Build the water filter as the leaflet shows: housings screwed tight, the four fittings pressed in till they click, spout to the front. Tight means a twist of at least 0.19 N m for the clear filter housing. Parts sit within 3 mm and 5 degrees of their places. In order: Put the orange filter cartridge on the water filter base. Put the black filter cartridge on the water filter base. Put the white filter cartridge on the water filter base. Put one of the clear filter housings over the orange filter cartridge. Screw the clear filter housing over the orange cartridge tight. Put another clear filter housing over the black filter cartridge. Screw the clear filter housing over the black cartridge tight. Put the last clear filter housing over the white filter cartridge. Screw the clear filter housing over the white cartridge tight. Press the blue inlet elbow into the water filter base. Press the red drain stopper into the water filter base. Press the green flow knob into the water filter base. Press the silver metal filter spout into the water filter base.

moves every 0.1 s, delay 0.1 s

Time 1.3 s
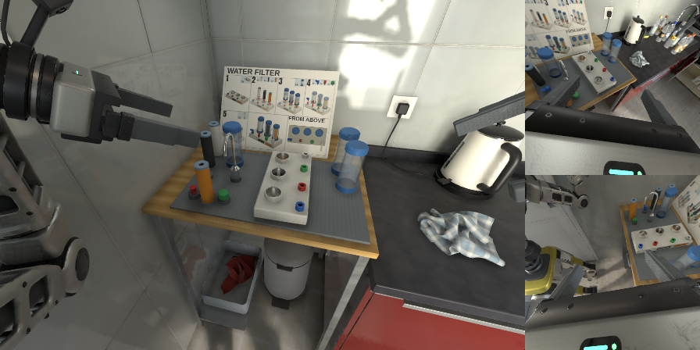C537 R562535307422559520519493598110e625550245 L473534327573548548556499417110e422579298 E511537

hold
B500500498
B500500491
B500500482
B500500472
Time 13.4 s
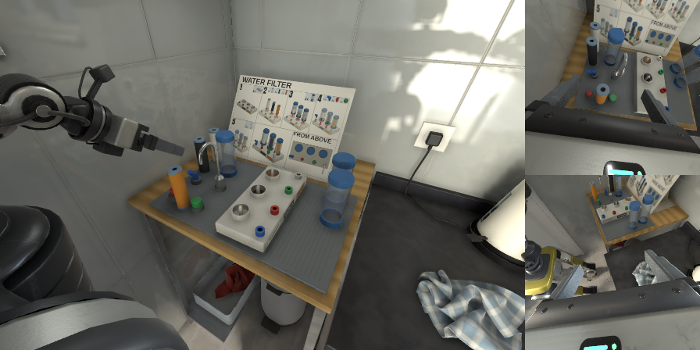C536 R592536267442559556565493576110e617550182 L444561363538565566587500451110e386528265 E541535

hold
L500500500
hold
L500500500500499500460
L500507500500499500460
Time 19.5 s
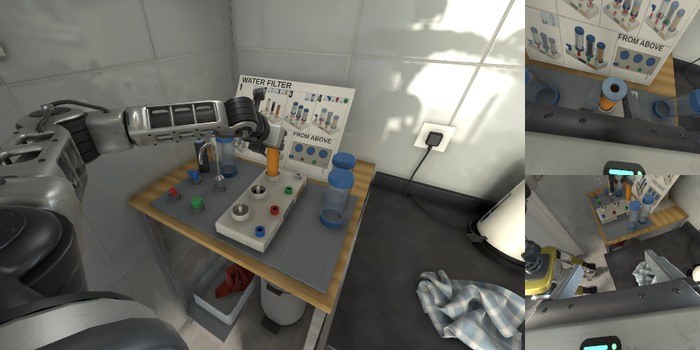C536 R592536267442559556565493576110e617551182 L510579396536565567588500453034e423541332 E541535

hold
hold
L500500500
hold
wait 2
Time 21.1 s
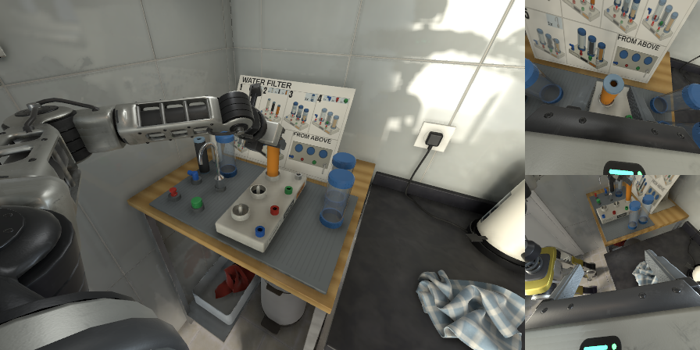C536 R592536267442559556565493576110e617551182 L506567388536564568588500453056e417538329 E541535

L483469484500499500490
L479480493500498500500
L473489501500497500500
L465497510501495500500
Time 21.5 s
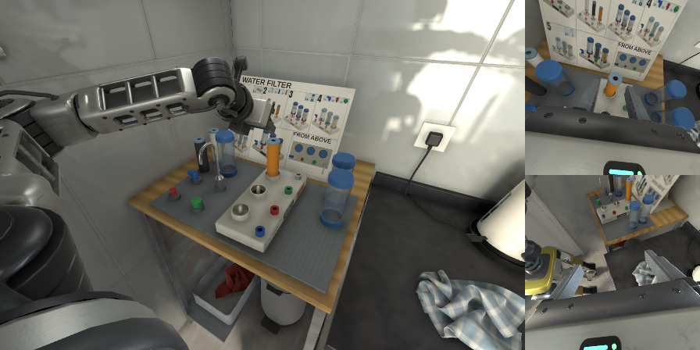C536 R592536267442559556565493576110e616551182 L498558384534564569589500455046e410535324 E541535

L458504517501494500500
L454508522501494500500
L452510523501494499500
L451510523501493499500
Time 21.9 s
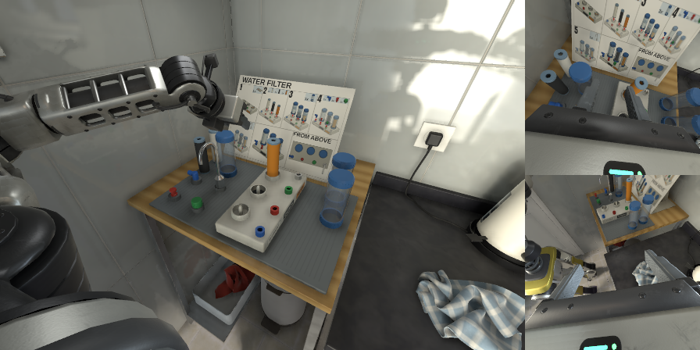C536 R592536267442559556565493576110e617551182 L480559392529563572593500463046e402533314 E541535

L451509523501493500500
L453509521501494500500e490500486
L457510519501494500500
L465515516501495500500
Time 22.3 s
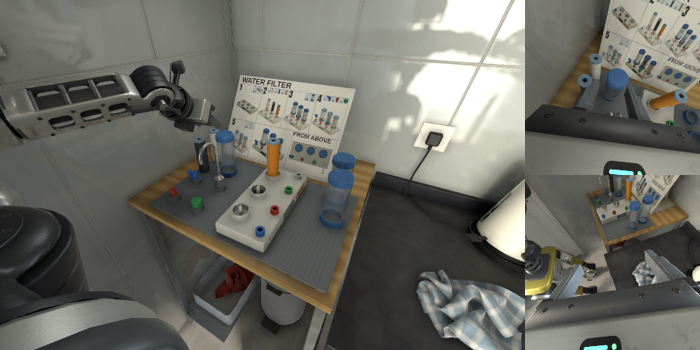C536 R592536267442559556565493576110e617551182 L459564401522562575596500472046e397532307 E541535

L474522512501496500500
L484523507
L493522503
L498515501
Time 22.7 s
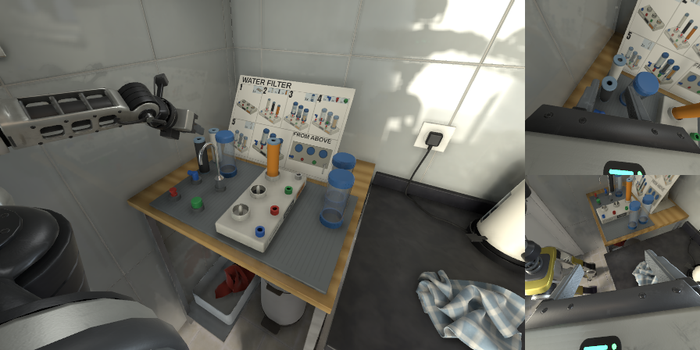C536 R592536267442559556565493576110e617551182 L449573406519561577597500476046e396532306 E541535

L500507500
hold
hold
hold
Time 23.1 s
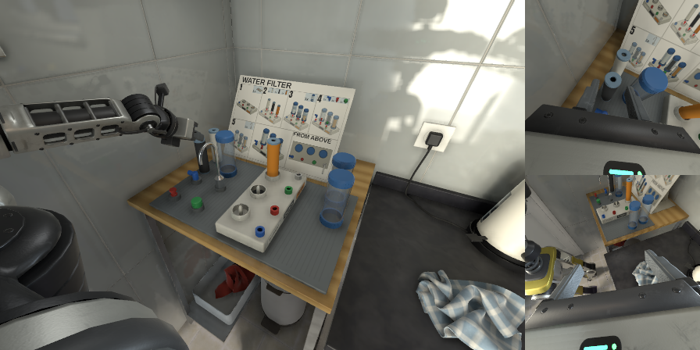C536 R592536267442559556565493576110e617551182 L449575406519561577597500476046e396532306 E541535

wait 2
L502509508
L504518515
L505523519
L505521518
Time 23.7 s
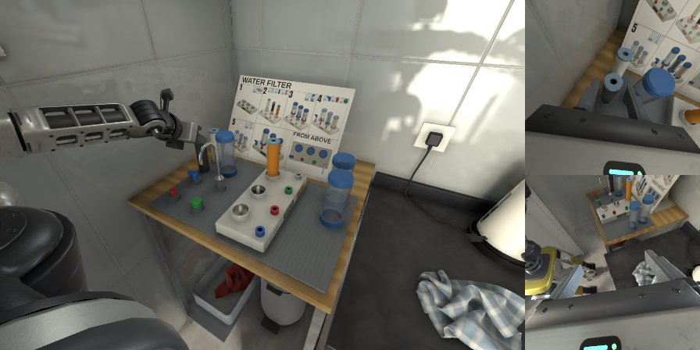C536 R592536267442559556565493576110e616551182 L451582411519561577597500476046e399533311 E541535

L504517513
L502512509
L500506505
hold
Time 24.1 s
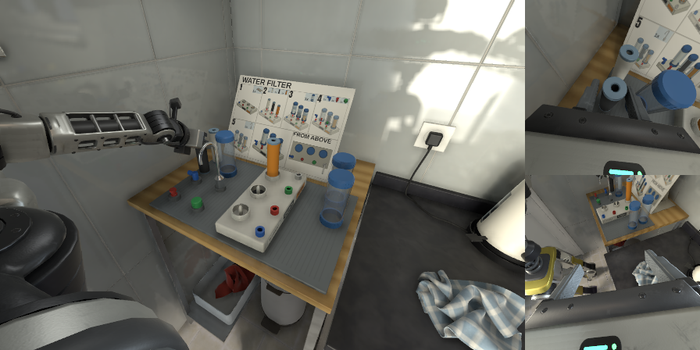C536 R592536267442559556565493576110e617551182 L452587416519561577597500476046e403535315 E541535

hold
L500500500500500500460
L500500500500500500460
L500500500500500500460
L500500500500500500490
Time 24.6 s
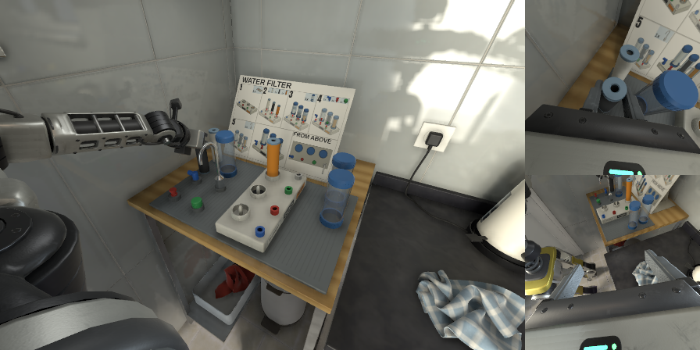C536 R592536267442559556565493576110e617551182 L452587416519561577597500476034e403535315 E541535

L500500500500500500490
L500500500500500500490
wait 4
L500486500
L501470500
L502455499
L502448498
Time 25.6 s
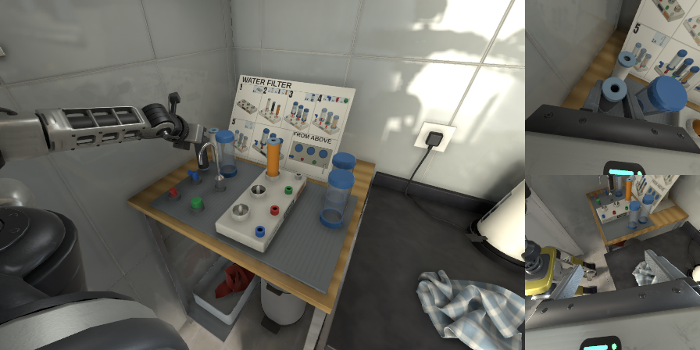C536 R592536267442559556565493576110e617551182 L452579415519561577597500476034e401534314 E541535

L504447497500501500500
L506449495500502500500
L509454493500503500500
L511460492501503499500
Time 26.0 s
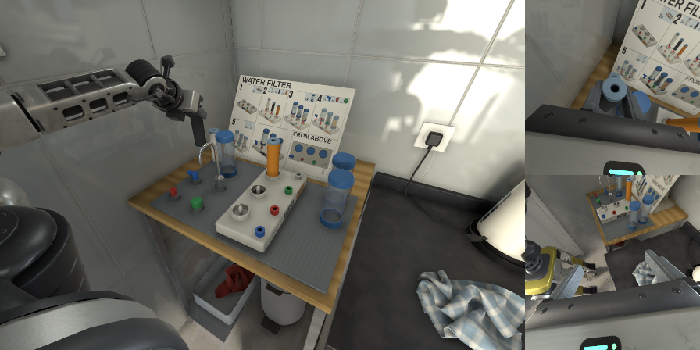C536 R592536267442559556565493576110e617551182 L454556414520561577597500474034e401533314 E541535

L514467490501504499500
L516474487500505500500
L519481485500506500500
L522489483500506500500
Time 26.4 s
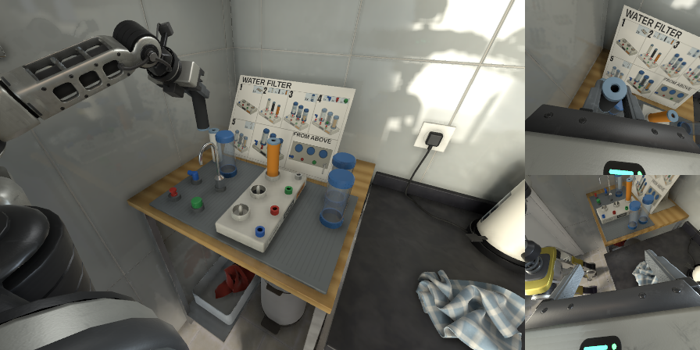C536 R592536267442559556565493576110e617551182 L460543409525561575595500468034e402533315 E541535

L524498481500507500500
L527504479500508500500
L532512474500510500500
L537518469500512500500
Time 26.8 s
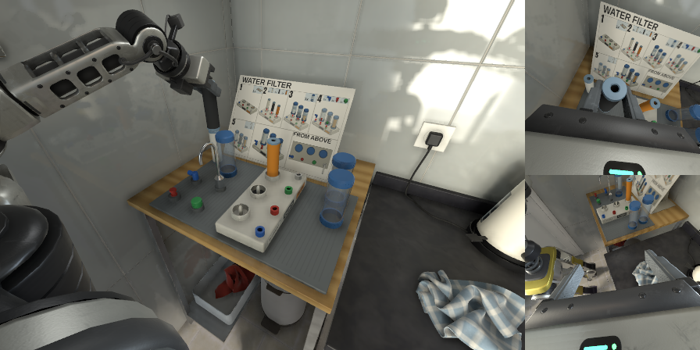C536 R592536267442559556565493576110e617551182 L471543400534560572591500458034e402533314 E541535

L540522466499512500500
L540523466499512500500
L538525468500512500500
L535528471500511500500
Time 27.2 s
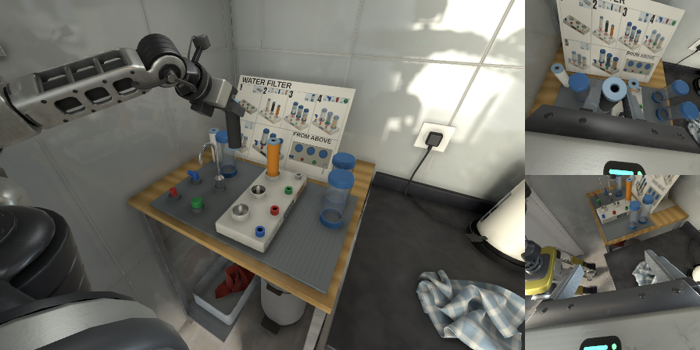C536 R592536267442559556565493576110e616551182 L488552385546561565582500442034e402533314 E541535

L528530476500509500500
L521530482499507500500
L512527489499504500500
L505522495
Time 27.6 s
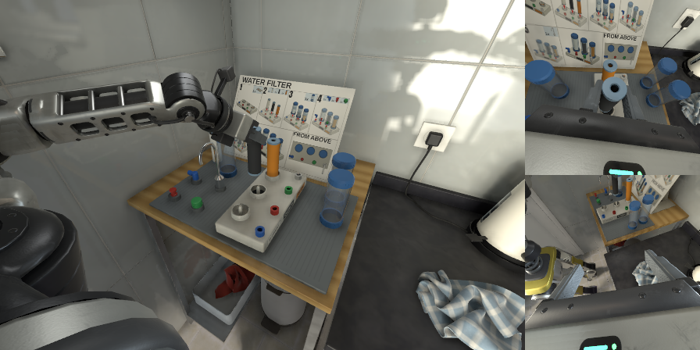C536 R592536267442559556565493576110e617551182 L499565376553561558574500433034e403534316 E541535

L501513498
hold
L500500500
hold
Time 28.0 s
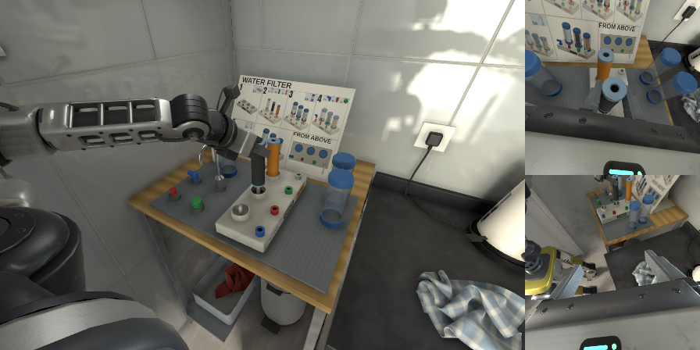C536 R592536267442559556565493576110e617551182 L500570375554561558574500432034e404534317 E541535

hold
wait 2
L500504501501501500500
L500508502
L500510501
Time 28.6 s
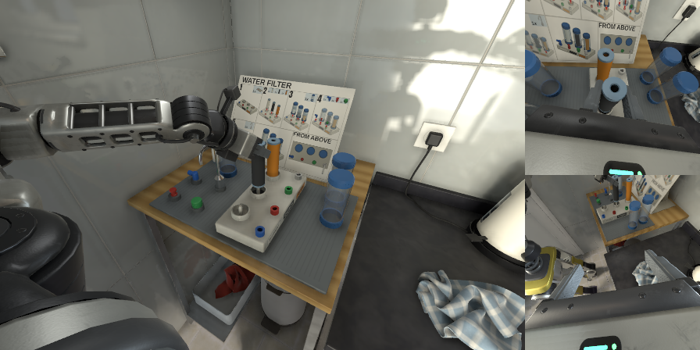C536 R592536267442559556565493576110e617551182 L500572376554561558573501432034e404534317 E541535

L500510500
L500510500
L500512501
L500512501
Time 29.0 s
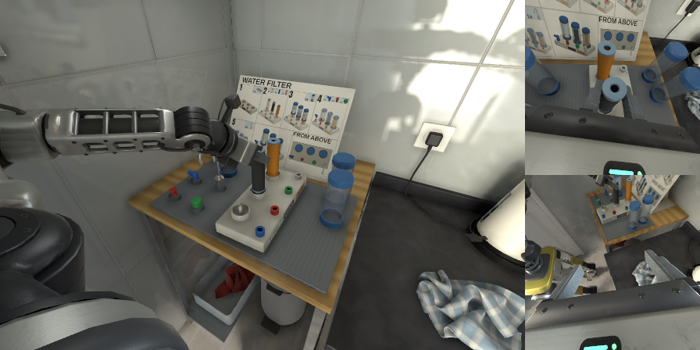C536 R592536267442559556565492576110e617551182 L500576376554561558573500432034e404534317 E541535

L500511500
L500506501
L500502501
hold
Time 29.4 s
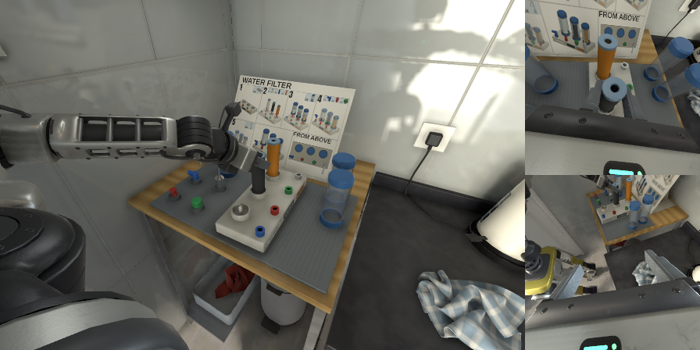C536 R592536267442559556565493576110e617551182 L500579376554561558573500432034e404534317 E541535

hold
L500500501
hold
hold
hold
L500500500
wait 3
L500500500500500500522
hold
hold
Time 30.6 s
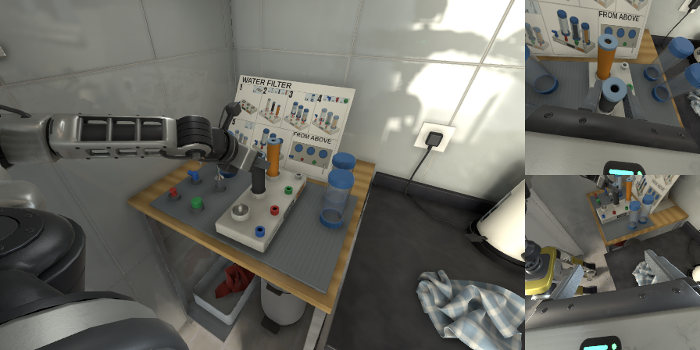C536 R592536267442559556565493576110e617551182 L500579376554561558573500432056e404534317 E541535

hold
L500497500
L498487499
L496475497
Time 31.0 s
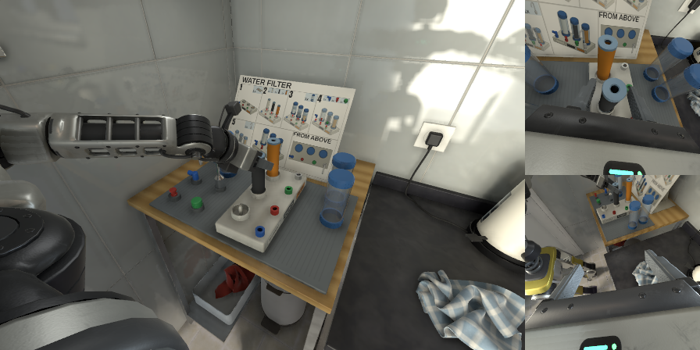C536 R592536267442559556565493576110e616551182 L500575375554561558573500432056e404534317 E541535

L495464496
L494460497
L492466502
L488477508
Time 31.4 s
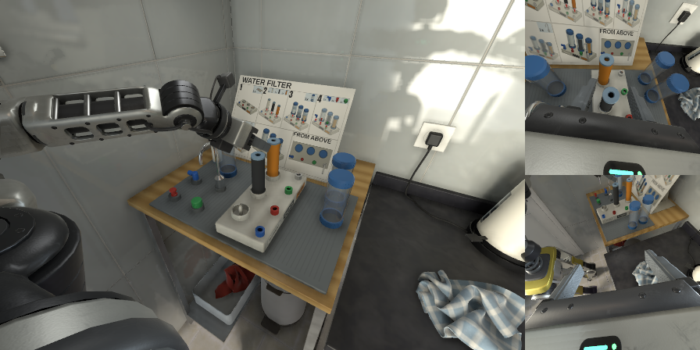C536 R592536267442559556565493576110e616551182 L497561375554561558573501432056e401532314 E541535

L482489518
L477498526
L472505533499500501500
L469509538
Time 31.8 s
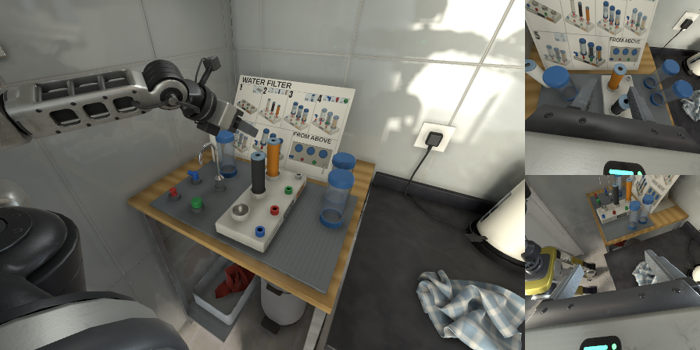C536 R592536267442559556565493576110e617551182 L487559385554562558573500432056e400531311 E541535

L468511540499500501500
L467511540499500501500
L467511540499500501500
L467511540499500501500
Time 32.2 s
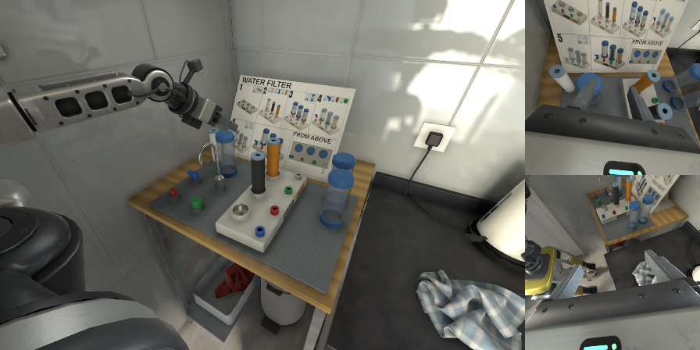C536 R592536267442559556565492576110e617551182 L473564403553563556573500431056e401532314 E541535

L468511540
L468511539500500502500
L470513536499500502500
L474515531
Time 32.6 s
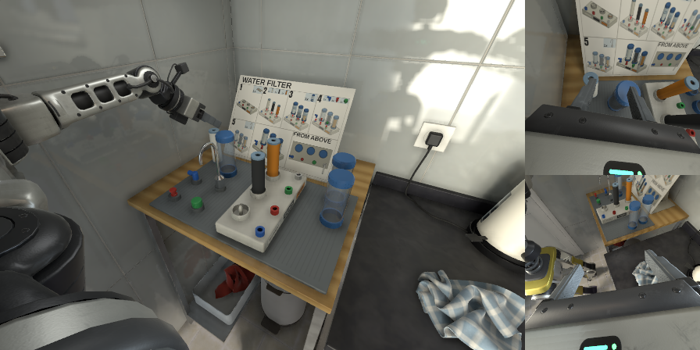C536 R592536267442559556565492576110e617551182 L460569419553565555572500431056e408535321 E541535

L483517520
L491516510
L497509503
L499503501
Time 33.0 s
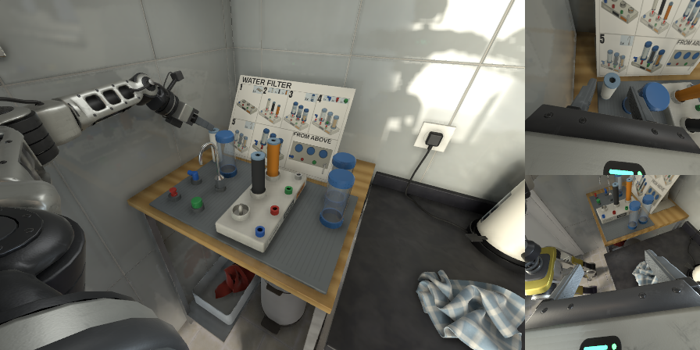C536 R592536267442559556565493576110e617551182 L455575425552565555572500431056e411538324 E541535

hold
hold
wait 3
L505509505
L511519510
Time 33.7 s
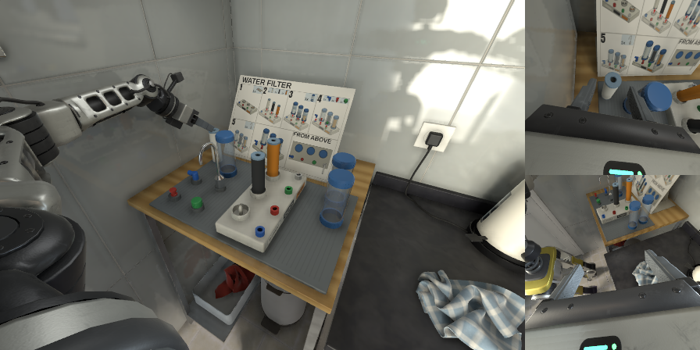C536 R592536267442559556565493576110e617551182 L455575425552565555573500431056e412538325 E541535

L514525513
L512523513
L509518509e514505510
L507513506
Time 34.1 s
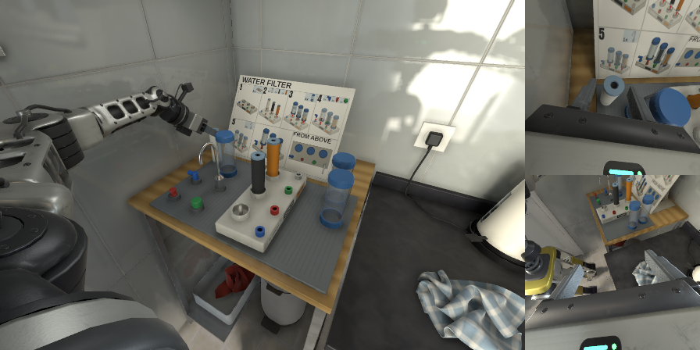C536 R592536267442559556565493576110e617551182 L461586430552566554572500431056e419542330 E541535

L503506504
hold
hold
L500499500500500500460
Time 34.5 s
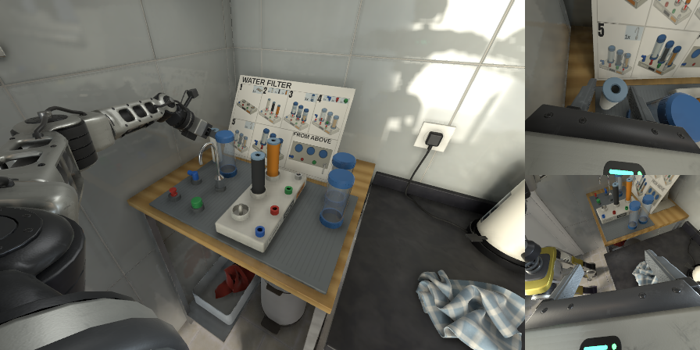C536 R592536267442559556565493576110e617551182 L462588432552565555572500431056e421543331 E541535

L500500500500500500460
L500500500500500500464
hold
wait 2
L501487500
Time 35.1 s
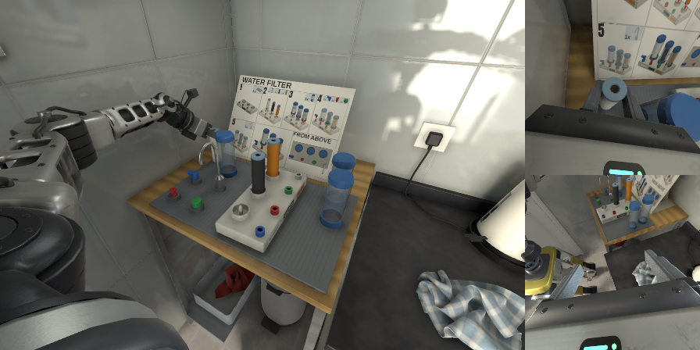C536 R592536267442559556565493576110e617551182 L462588432552565555572500431035e421543331 E541535

L501472500
L500458499
L501451497500501500500
L502449496
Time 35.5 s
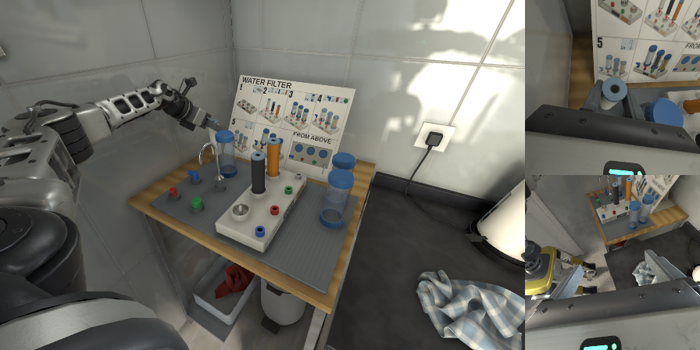C536 R592536267442559556565493576110e617551182 L462574431552565555572500431035e419538330 E541535

L505451494500501500500
L507455491500501500500
L508461489500502500500
L510468486500503500500
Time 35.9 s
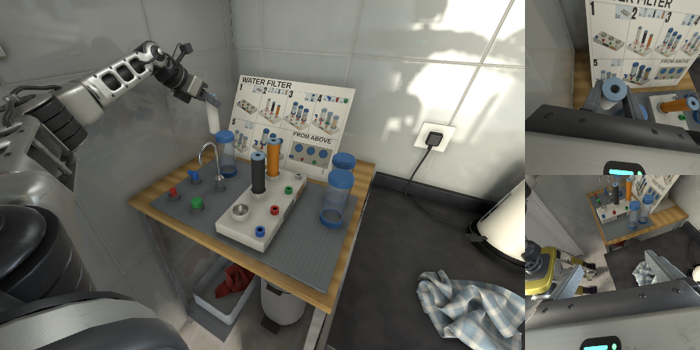C536 R592536267442559556565493576110e617551182 L464554428553566554571500430035e419534330 E541535

L512475484500503500500
L513482481500503500500
L515488478500504500500
L518496474500504499500
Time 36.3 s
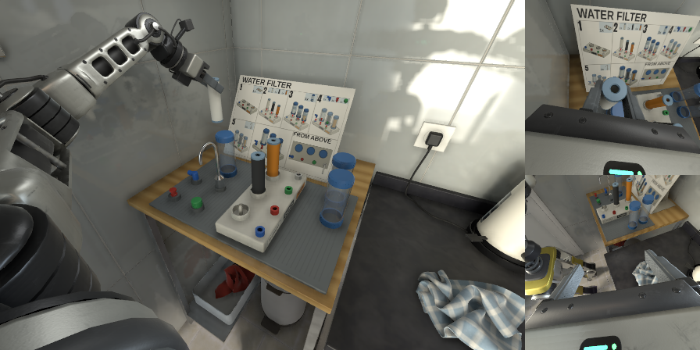C536 R592536267442559556565493576110e617551182 L469544420555566552568501427035e416533328 E541535

L520503469499505499500
L522509462499506500500
L524512456500507500500
L522513453500507500500
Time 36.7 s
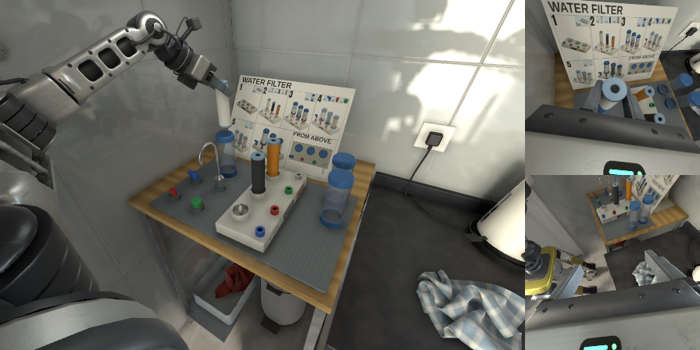C536 R592536267442559556565493576110e617551182 L478546406559566547562500422035e408534321 E541535

L519512451499508500500
L516512450499508500500
L513513449500507500500e481500478
L510514448500507500500e482502477
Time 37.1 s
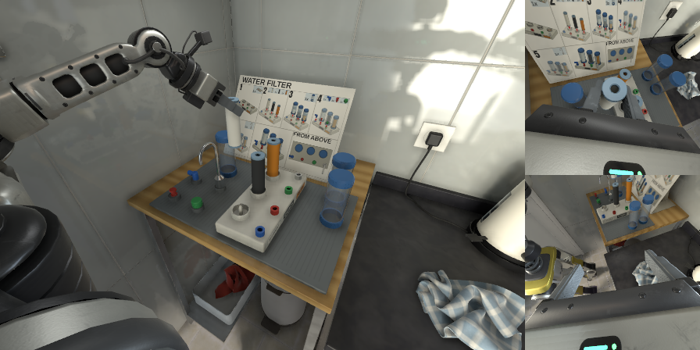C536 R592536267442559556565493576110e617551182 L486551384563566541554500416035e400533312 E541535

L507514449500507499500
L505516453499507500500
L504520459499506500500
L504523469500505500500
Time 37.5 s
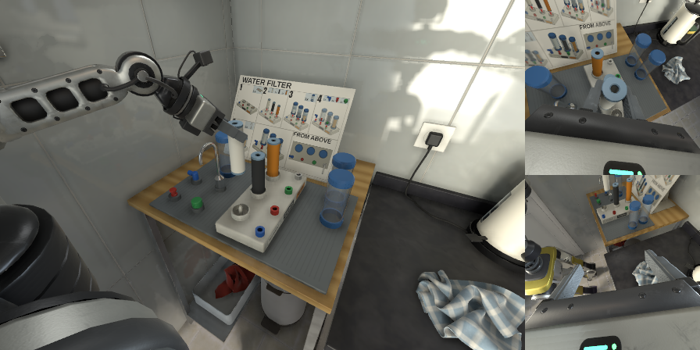C536 R592536267442559556565493576110e617551182 L489559361567566534545500411035e394533302 E541535

L503524478500503500500
L501524487500502500500
L500521494
L500512498
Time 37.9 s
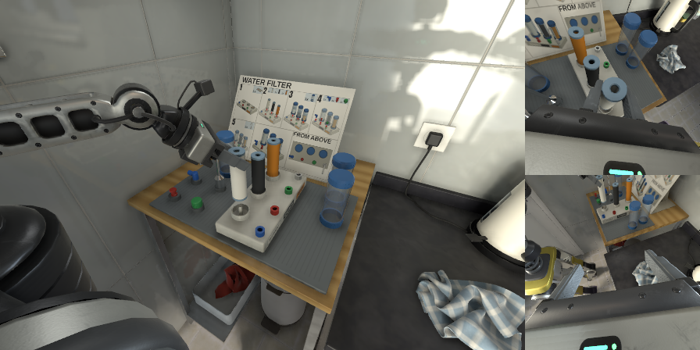C536 R592536267442559556565493576110e617551182 L490569355569565532542500409035e392532298 E541535

L500504500
hold
hold
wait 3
L500504500
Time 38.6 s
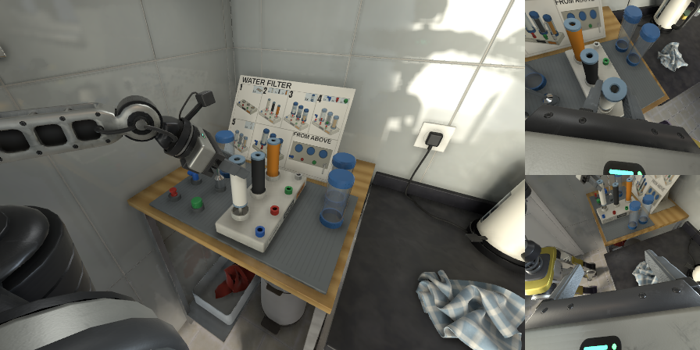C536 R592536267442559556565493576110e617551182 L490570355569566532542500409035e392532298 E541535

L500508500
L500510500
L500510500
L500510500
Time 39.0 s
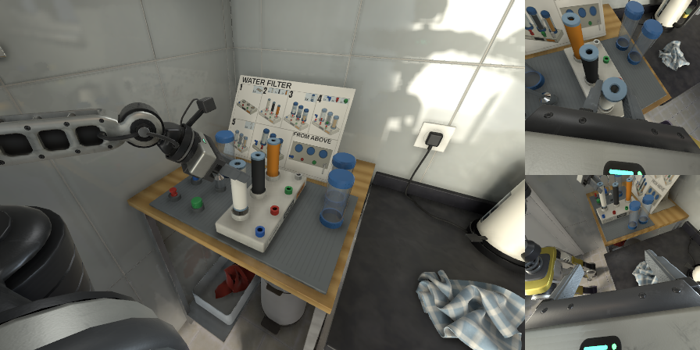C536 R592536267442559556565493576110e617551182 L490574355569565532542500409035e392532298 E541535

L500511500
L500512500
L500511500
L499507500
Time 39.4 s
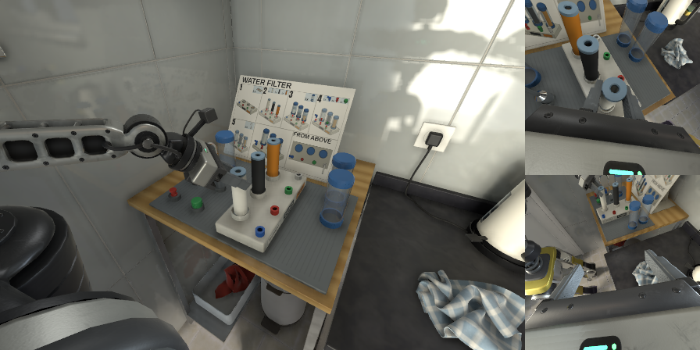C536 R592536267442559556565493576110e617551182 L490579355569565532542500409035e392531299 E541535

hold
hold
L500501500500500500522
hold
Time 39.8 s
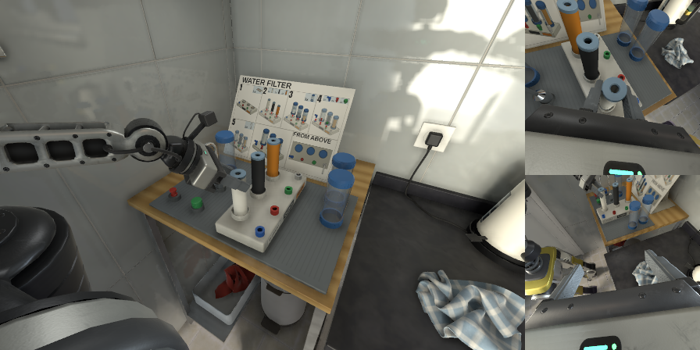C536 R592536267442559556565492576110e616551182 L490579355569565532542500409049e392531299 E541535

hold
hold
L500498500
L498487499e499504496
L496474498
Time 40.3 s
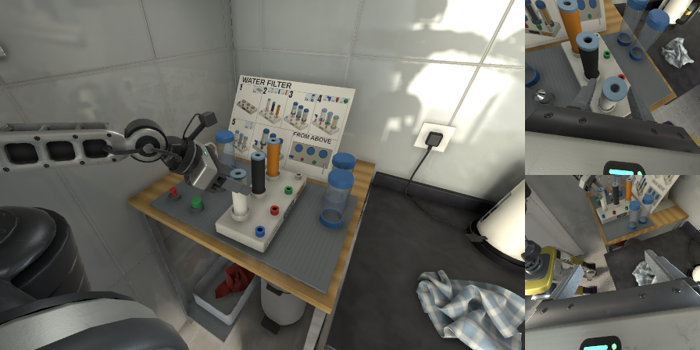C536 R592536267442559556565493576110e617551182 L490579354569565532541500409057e392532298 E541535

L495464497
L496459497
L502464498500499500500
L509474498500498500522
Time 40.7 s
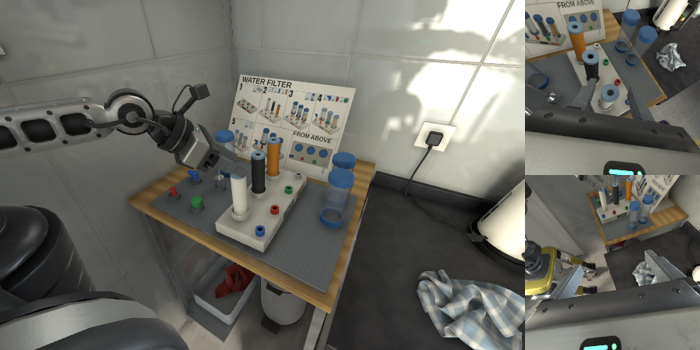C536 R592535267442559556565493576110e617550183 L488562353569565532542501409057e391532296 E541535

L520486499500498499500
L530495499501497498500
L540503499501495498500
L547507499501493498500
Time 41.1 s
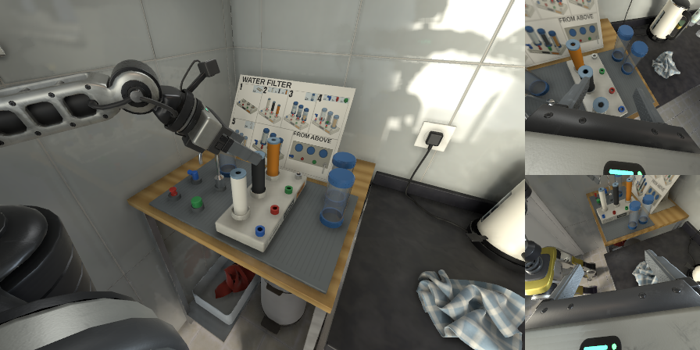C536 R592535267442559556565493576110e617550183 L498557353568564536546501411079e397532307 E541535

L551509499501493498500
L551509499501493498500
L550509499501493497500e549509544
L549509499501493497500e552507538
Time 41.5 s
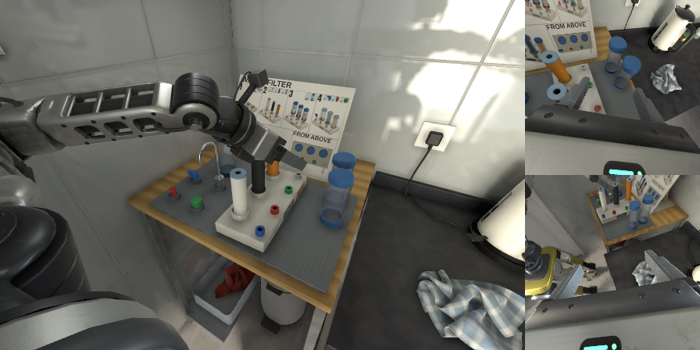C536 R592535267442560556565493576110e617550182 L520561352566562543555500416079e415536327 E541535

L546510499502494498500e550508531
L539513499501494498500e547512522
Re500497499 L526515500e530511512
L512516500501498499500
